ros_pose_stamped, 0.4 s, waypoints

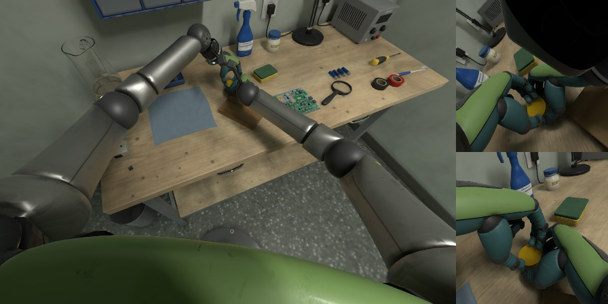R 724 98 20, 37 65 -66, 87 -49 0, 20, tips 16 24 123, 16 72 124, 6 45 63, -10 43 56, -22 42 51. L 722 96 47, 1 -2 -100, -67 74 -2, 28, tips 14 -25 124, 24 -67 125, 7 -67 124, -10 -40 66, -22 -39 60. Camera 114 11 534, 49 8 -87, 16 -99 0
right_pose: {position: {x: 0.7245, y: 0.0978, z: 0.0195}, orientation: {x: -0.786, y: -0.461, z: -0.357, w: 0.206}}
right_gripper: {position: 0.0197}
right_thumb: {thumb_x: 0.0157, thumb_y: 0.0238, thumb_z: 0.1234}
right_index: {index_x: 0.0161, index_y: 0.0719, index_z: 0.1244}
right_middle: {middle_x: 0.0061, middle_y: 0.0449, middle_z: 0.0630}
right_ring: {ring_x: -0.0101, ring_y: 0.0427, ring_z: 0.0561}
right_little: {little_x: -0.0218, little_y: 0.0417, little_z: 0.0509}
left_pose: {position: {x: 0.7219, y: 0.0961, z: 0.0475}, orientation: {x: 0.359, y: -0.933, z: 0.011, w: 0.001}}
left_gripper: {position: 0.0278}
left_thumb: {thumb_x: 0.0139, thumb_y: -0.0245, thumb_z: 0.1244}
left_index: {index_x: 0.0240, index_y: -0.0673, index_z: 0.1247}
left_middle: {middle_x: 0.0066, middle_y: -0.0673, middle_z: 0.1243}
left_ring: {ring_x: -0.0101, ring_y: -0.0401, ring_z: 0.0661}
left_little: {little_x: -0.0215, little_y: -0.0391, little_z: 0.0600}

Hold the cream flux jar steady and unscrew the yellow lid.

right_pose: {position: {x: 0.7251, y: 0.0971, z: 0.0148}, orientation: {x: -0.789, y: -0.461, z: -0.353, w: 0.202}}
right_gripper: {position: 0.0047}
right_thumb: {thumb_x: 0.0174, thumb_y: 0.0614, thumb_z: 0.1075}
right_index: {index_x: 0.0217, index_y: 0.0310, index_z: 0.1063}
right_middle: {middle_x: 0.0061, middle_y: 0.0444, middle_z: 0.0629}
right_ring: {ring_x: -0.0103, ring_y: 0.0430, ring_z: 0.0560}
right_little: {little_x: -0.0213, little_y: 0.0414, little_z: 0.0512}
left_pose: {position: {x: 0.7224, y: 0.0978, z: 0.0357}, orientation: {x: 0.663, y: -0.749, z: 0.004, w: 0.004}}
left_gripper: {position: 0.0340}
left_thumb: {thumb_x: 0.0148, thumb_y: -0.0244, thumb_z: 0.1245}
left_index: {index_x: 0.0229, index_y: -0.0725, index_z: 0.1259}
left_middle: {middle_x: 0.0057, middle_y: -0.0748, middle_z: 0.1265}
left_ring: {ring_x: -0.0102, ring_y: -0.0399, ring_z: 0.0659}
left_little: {little_x: -0.0213, little_y: -0.0392, little_z: 0.0600}
